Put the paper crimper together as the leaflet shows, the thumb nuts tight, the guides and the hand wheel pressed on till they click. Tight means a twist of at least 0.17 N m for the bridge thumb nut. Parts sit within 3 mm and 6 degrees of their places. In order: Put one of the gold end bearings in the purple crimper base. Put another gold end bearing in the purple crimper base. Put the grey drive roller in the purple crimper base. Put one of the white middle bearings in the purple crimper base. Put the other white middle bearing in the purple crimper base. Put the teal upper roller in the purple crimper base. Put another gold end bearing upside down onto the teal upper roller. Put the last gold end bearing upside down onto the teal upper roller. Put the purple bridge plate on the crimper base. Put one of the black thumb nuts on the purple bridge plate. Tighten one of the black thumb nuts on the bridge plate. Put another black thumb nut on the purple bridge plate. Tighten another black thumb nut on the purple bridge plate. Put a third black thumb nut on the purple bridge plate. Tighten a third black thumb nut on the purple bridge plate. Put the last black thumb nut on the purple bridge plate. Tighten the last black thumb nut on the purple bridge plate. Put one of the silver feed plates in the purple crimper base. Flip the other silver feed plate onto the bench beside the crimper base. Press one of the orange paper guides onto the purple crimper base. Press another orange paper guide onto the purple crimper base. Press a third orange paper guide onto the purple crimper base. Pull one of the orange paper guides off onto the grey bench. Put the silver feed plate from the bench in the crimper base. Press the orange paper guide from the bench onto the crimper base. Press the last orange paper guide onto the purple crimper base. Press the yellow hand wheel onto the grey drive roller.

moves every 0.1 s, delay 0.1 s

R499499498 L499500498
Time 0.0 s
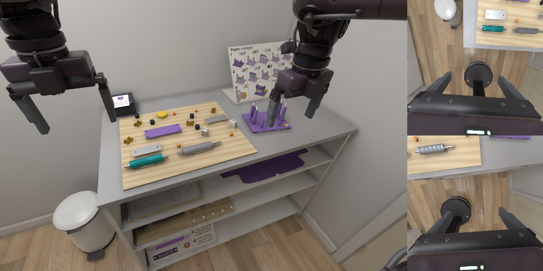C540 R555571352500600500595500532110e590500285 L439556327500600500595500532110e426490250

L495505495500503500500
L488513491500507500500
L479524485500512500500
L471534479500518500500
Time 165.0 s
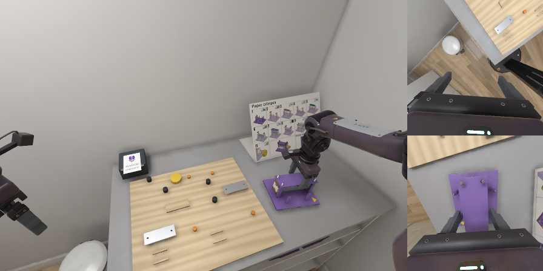C540 R595662373499600500485500599067e602560306 L403600302500600500589499455110e384513231

R496472498500499500497
R484467496500494500500
R469470494500487500500
R453481492500481499494e492490507 Le501500502
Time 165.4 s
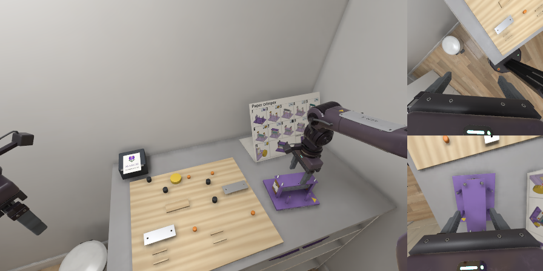C540 R592652373499600500481500598067e604556304 L403600302500600500589499455110e384513231

R443493491499477499492
R440499492500475500500
R440502491500474500495
R440504490500474500500
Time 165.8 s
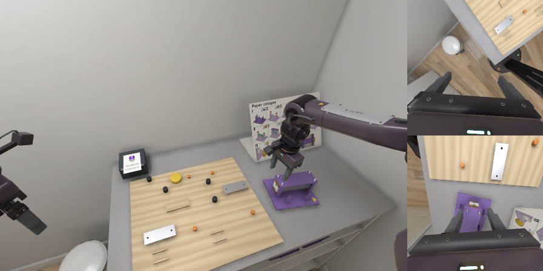C540 R569647370500600500450500587056e601553308 L403599302500600500589499455110e385513231

R441507490500474500495
R442512491500476500500e466503522
R443516491500478501495e463502521
R445521491500479501500e461507519
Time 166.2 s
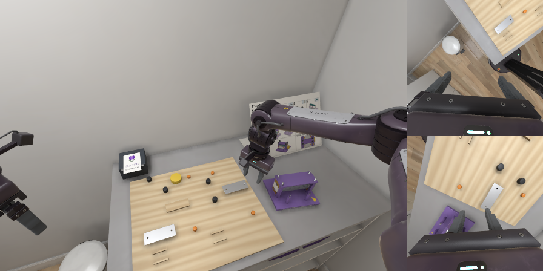C540 R543651367501600500421501561046e589554316 L404599302500600500589500455110e384513231

R447525492500479500495
R449528493500479500500
R453529493500480500500
R471529494501488501500
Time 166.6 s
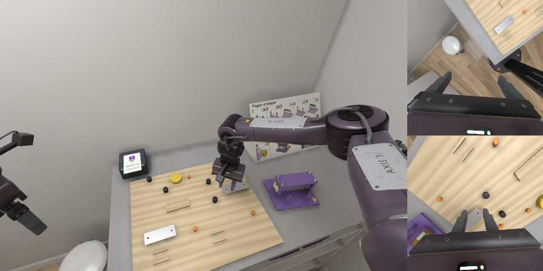C540 R520662363501600499405501532036e572559323 L404600302500600500589499455110e385513231

R489525497501496501500
R500515499
R502504499
hold
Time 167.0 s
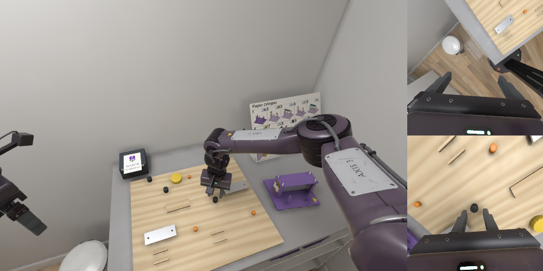C540 R512673362500600500402500521036e564565324 L404600302501600500589499455110e385513231

hold
hold
hold
R501499500
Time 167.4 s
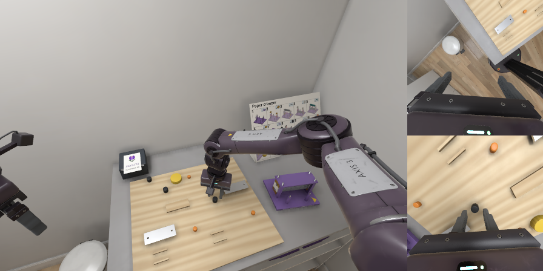C540 R512673362500600500402500521036e563565324 L404600302500600500589499455110e385513231

R502499500
hold
hold
hold
